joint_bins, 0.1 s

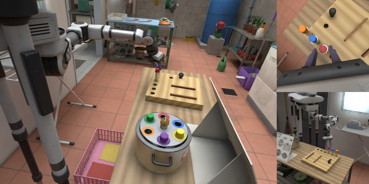R joints -41 94 90 101 110 71 -55, 851 -105 142, 48 -8 -87, -16 -99 1, 40. Torso joints 637. Base. Camera -50 -595 570, 70 48 -52, 60 -80 7

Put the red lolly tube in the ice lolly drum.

129 127 130 127 130 127 128 92 128 128 128 128
